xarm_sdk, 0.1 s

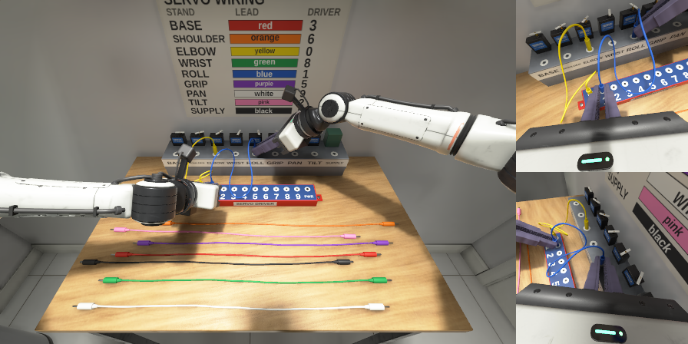R 641 -1 898, 33 63 -70, 88 -47 0, 10. L 536 130 850, 71 -12 -70, -17 -98 0, 11. Base. Head 0 46. Camera 150 0 1304, 70 0 -72, 0 -100 0
right.set_servo_cartesian([641.3, -0.9, 897.8, 179.8, -45.5, 62.3])
right.set_gripper_position(68)
left.set_servo_cartesian([535.7, 129.9, 850.3, 180.0, -45.9, -10.0])
left.set_gripper_position(71)
base.move(0.0, 0.0, 0.0)
head.move(0.0, 45.7)

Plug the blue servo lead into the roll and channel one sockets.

right.set_servo_cartesian([641.3, -1.0, 894.9, 180.1, -44.8, 62.0])
right.set_gripper_position(168)
left.set_servo_cartesian([535.7, 129.8, 847.3, 179.9, -45.1, -9.9])
left.set_gripper_position(164)
base.move(-0.1, 0.0, 0.0)
